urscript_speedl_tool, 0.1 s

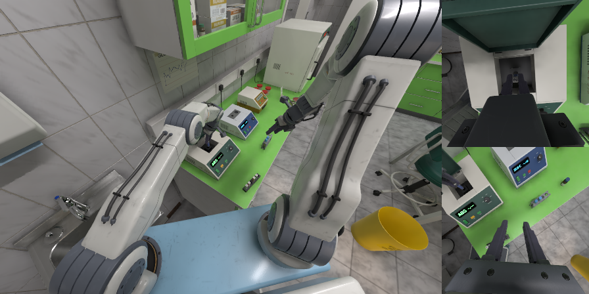R 251 498 522, -18 90 39, 96 8 26, 34. L -79 651 605, -21 96 15, 57 0 82, 12. Camera 1634, 0 76 65, 100 0 0

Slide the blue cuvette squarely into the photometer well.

speedl(in_tool([0.000, 0.000, 0.000, 0.00, 0.00, 0.00]), a=5) # right
rq_move(147) # right
speedl(in_tool([-0.005, -0.001, 0.001, 0.00, 0.00, 0.00]), a=5) # left
rq_move(227) # left
